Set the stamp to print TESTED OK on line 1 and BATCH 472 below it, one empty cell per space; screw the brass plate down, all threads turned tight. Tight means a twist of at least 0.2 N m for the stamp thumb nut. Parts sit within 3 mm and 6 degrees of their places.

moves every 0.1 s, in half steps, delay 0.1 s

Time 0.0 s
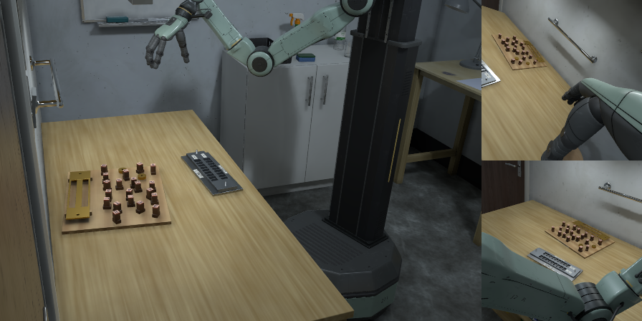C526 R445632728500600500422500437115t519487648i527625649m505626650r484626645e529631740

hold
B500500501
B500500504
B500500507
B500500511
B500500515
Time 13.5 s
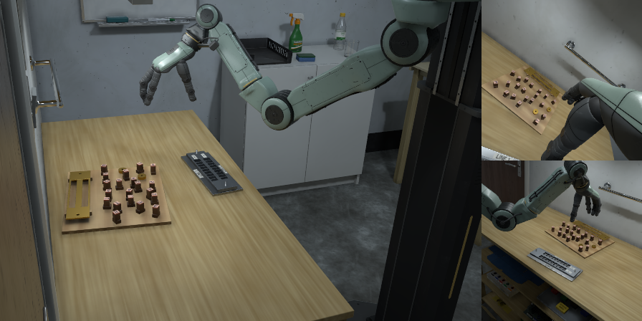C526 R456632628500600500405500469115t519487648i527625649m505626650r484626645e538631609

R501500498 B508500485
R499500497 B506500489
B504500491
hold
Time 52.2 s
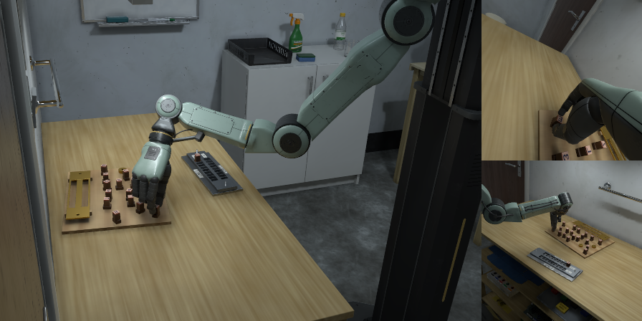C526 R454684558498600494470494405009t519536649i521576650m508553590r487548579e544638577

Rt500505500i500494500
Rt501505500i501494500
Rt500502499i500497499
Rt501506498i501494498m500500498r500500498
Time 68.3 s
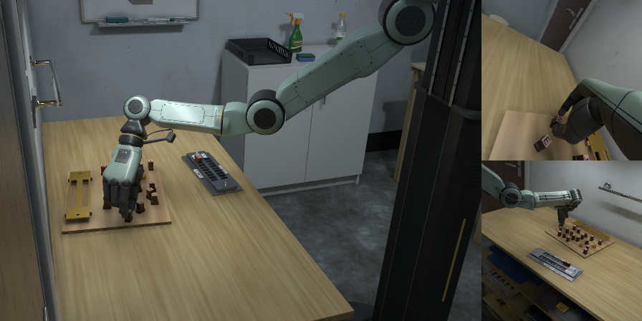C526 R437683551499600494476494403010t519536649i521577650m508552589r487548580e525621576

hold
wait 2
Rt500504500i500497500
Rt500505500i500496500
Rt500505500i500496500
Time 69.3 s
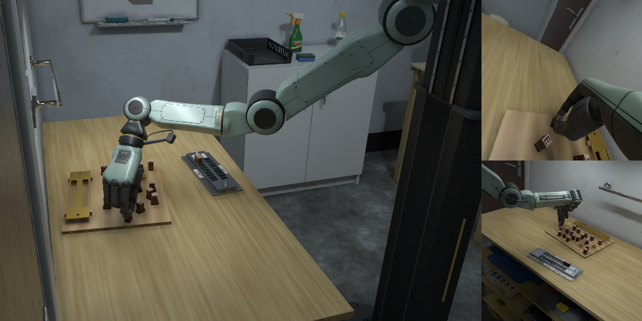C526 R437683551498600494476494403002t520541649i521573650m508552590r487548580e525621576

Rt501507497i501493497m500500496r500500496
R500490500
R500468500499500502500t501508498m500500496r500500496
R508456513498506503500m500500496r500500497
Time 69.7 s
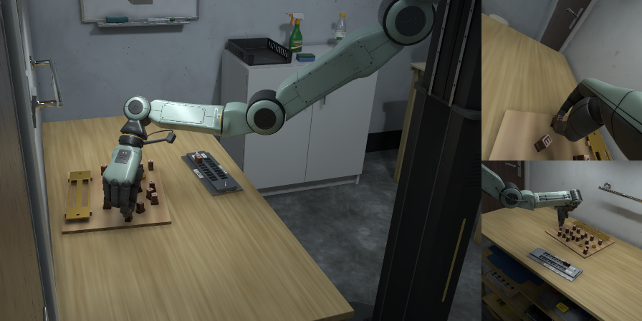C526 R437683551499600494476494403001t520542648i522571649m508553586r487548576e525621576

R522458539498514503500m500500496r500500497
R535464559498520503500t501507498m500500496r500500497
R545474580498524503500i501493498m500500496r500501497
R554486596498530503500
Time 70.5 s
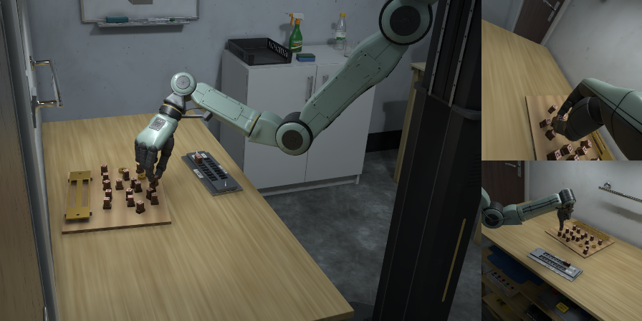C526 R453671580489599494446489417001t520542648i522572650m508553578r487550569e549640585

R562502609499538504500
R561504610501538506500
R560504609501538506500
R561506607502536504500
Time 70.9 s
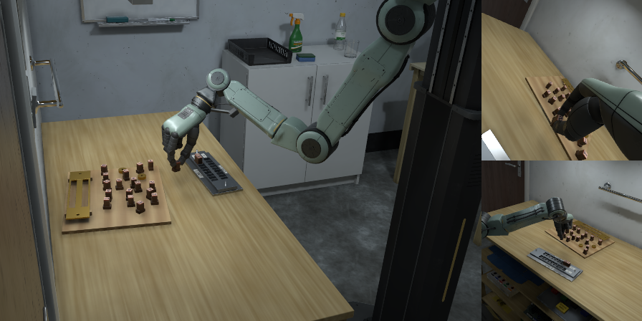C526 R466671604483598497425485436001t520542648i522572650m508554576r487551567e565647589

R561512607504534505500
R555518601504532505500
R542532574502524504500
R523544542503514502500
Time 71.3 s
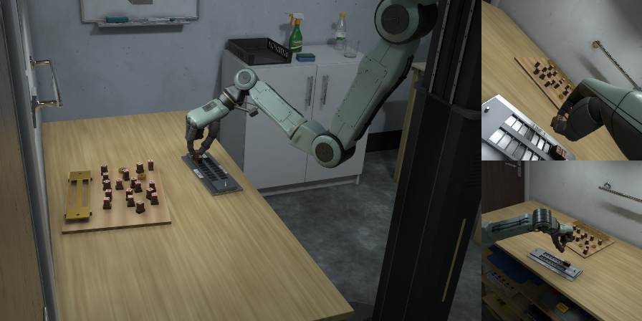C526 R478673627478598503412482457001t520542648i522572650m508554576r487551567e576651590

R509538516503506499500
R501518506
R501506503
hold
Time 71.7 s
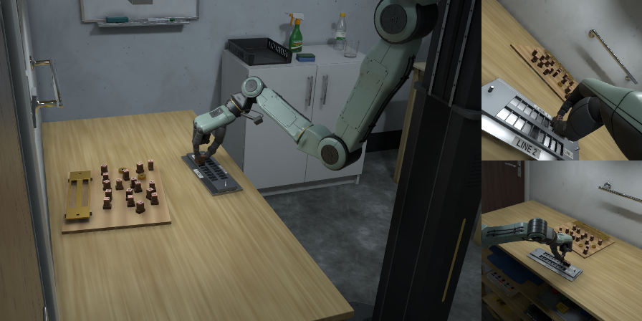C526 R481680633478597505409481462001t520542648i522572650m508554576r487551567e580652589

hold
hold
hold
R499500497
hold
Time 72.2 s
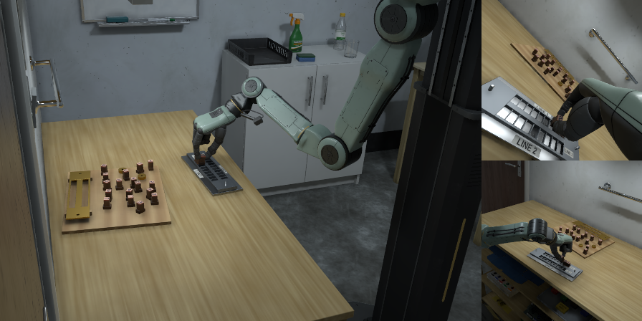C526 R481680633478597505409481462001t520542648i522572650m508554576r487551567e580652589

hold
hold
R501502503501498503500
R498504506501496503500
R499506504500496500500
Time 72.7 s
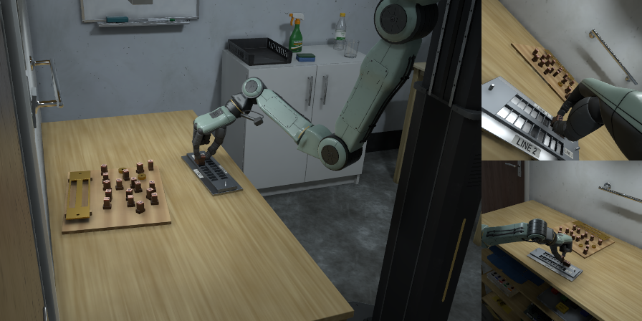C526 R481681633477597505410480461001t520542648i522572650m508554576r487551567e580652589

R502506501
R502504501
R503502502
R500502500504500493500
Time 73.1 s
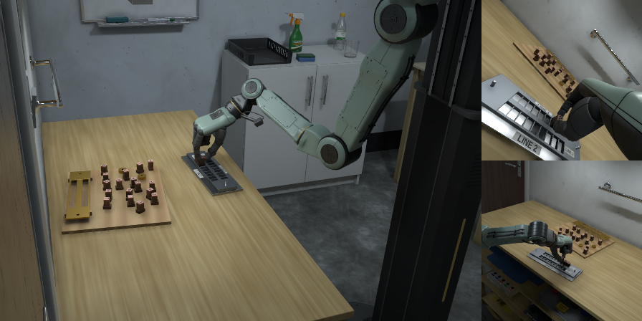C526 R481682634477597505410481460001t520542648i522572650m508554576r487551567e579652590

R497502498506500487500
R493502496507502486500
R493502496506502487500
R496500495503500492500
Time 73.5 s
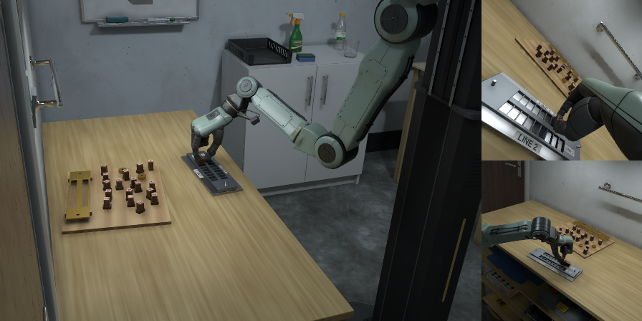C526 R481682634485598509409490460001t520542648i522572650m508554576r487551567e577651590

R501500496499500497500
R499502497493500496500
R496502502487500494500
R494504508483500493500
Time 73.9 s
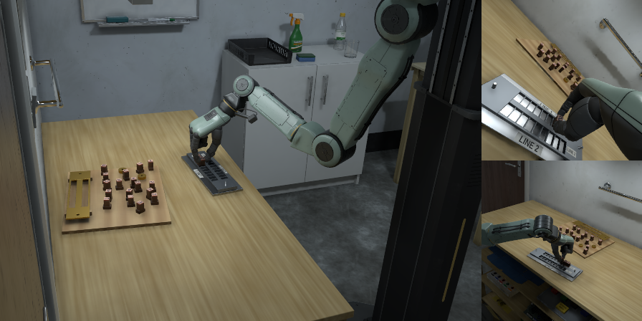C526 R481683633490599507408493460002t520542648i522572650m508554576r487551567e575650591

R496506509483500493500
R497504508491500496500
hold
hold
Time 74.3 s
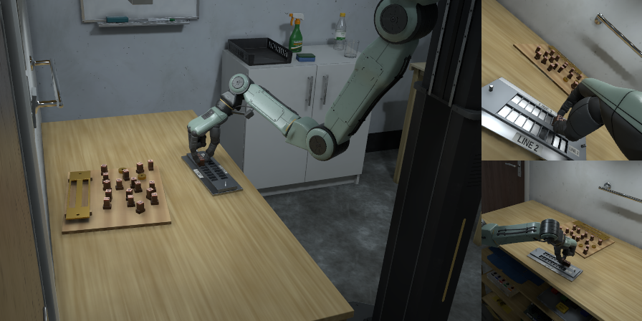C526 R480684634493600497408493461002t520542648i522572649m508554576r487551567e572648596

hold
Rt501505499i500495499r500501500
R500502500t500502500i500498500
R500504500t500499500i500501500r500499500
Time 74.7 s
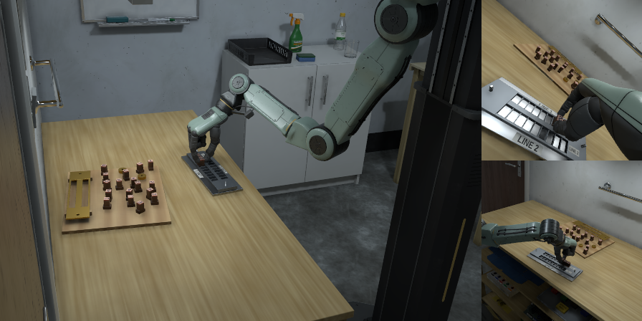C526 R480684634493600498408493461002t520542648i521572650m508554576r487551567e572648596

Rr500499500
Rt500499500
R499498502t500499500i500501500
R499490502t500497500i500503500
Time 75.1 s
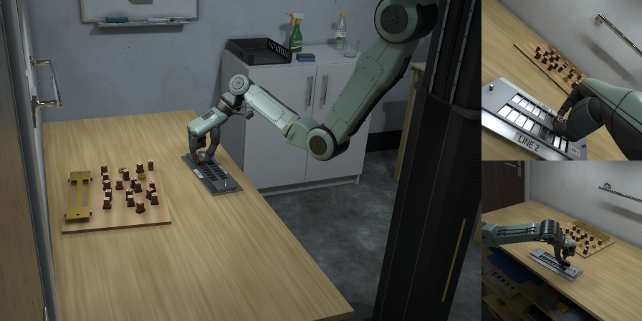C526 R480684634493600498408493461004t520540649i521573650m508554576r487550567e572648596

R500480500500502500500
R492472497500508500500t500497500m500500502r500499502
R480468494500518500500t500498500m500499506r500499506
R451472484500536500500t500498500i499500500m500499504r500498509
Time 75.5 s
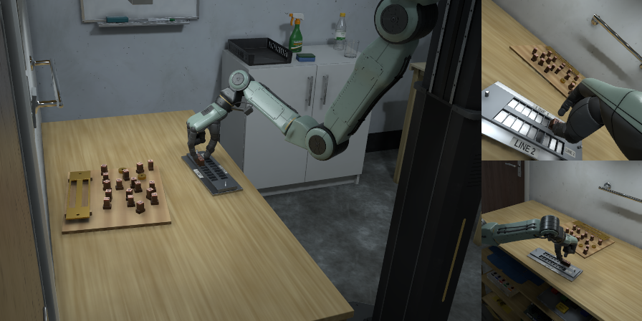C526 R479679634493600498407493465009t519537649i521576650m508554577r487550568e571648596

R426482477501554498500i499500500m500499508r500500508
R418490475500560500500m500500505r500500506
R423494475500560500500m500501505
R428498479502558501500m500500503r500499502
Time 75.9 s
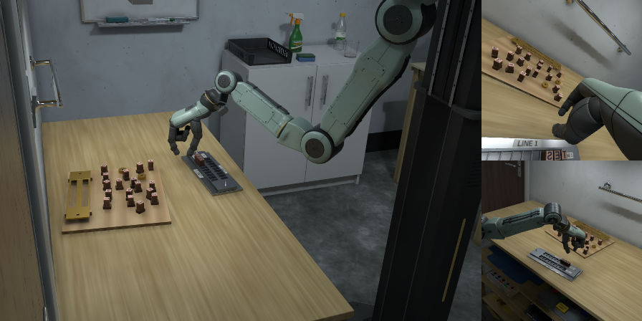C526 R464676630494600500400494504009t519536649i521577650m508552585r487549578e567648591

R430500480502558501500m500500503
R430502480502558501500r500500501
R428502479502556501500m500500502
R423504478502556501500m500500502
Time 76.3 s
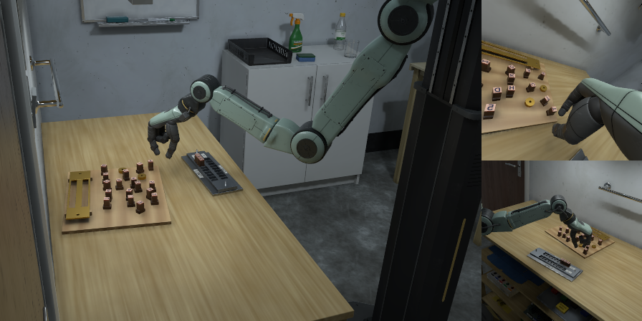C526 R448676625495600502411495546010t519536649i521576650m508552588r487548579e558645585

R428508479502552501500
R440514482503542499500
R458516487503530499500
R480512494502514501500
